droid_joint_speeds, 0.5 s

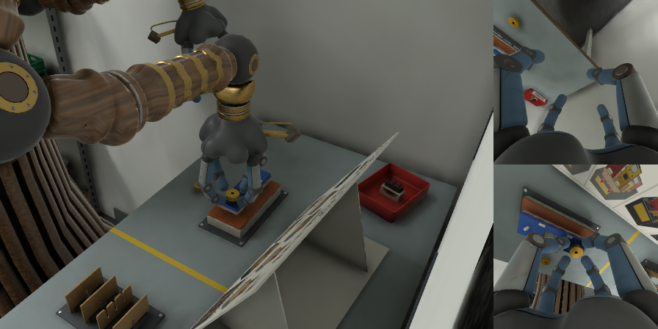R joints -87 -51 47 119 35 -81 -159, 389 -294 889, 0 0 -100, -90 -45 0, 39, tips 0 -29 178, 30 0 179, 0 29 179, -30 0 179. L joints -14 -18 -14 128 -3 -93 -20, 415 35 974, 26 -16 -95, -67 68 -30, 65, tips 0 42 179, 87 0 179, 0 -42 179, -87 0 179. Torso joints 597. Base. Camera 246 -990 1485, 19 78 -60, 97 -22 2

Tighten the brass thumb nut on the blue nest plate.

[-0.02, 0.00, 0.00, 0.00, 0.00, 0.00, -0.02, 0.89, 0.000, 0.021, 0.002, -0.024, 0.000, 0.000, 0.000, -0.022, 0.002, 0.026, 0.000, 0.000, 0.00, 0.00, 0.00, 0.00, 0.00, 0.00, 0.00, 0.67, 0.000, 0.000, 0.000, 0.000, 0.000, 0.000, 0.000, 0.000, 0.000, 0.000, 0.000, 0.000, 0.000, 0.000, 0.000, 0.000]
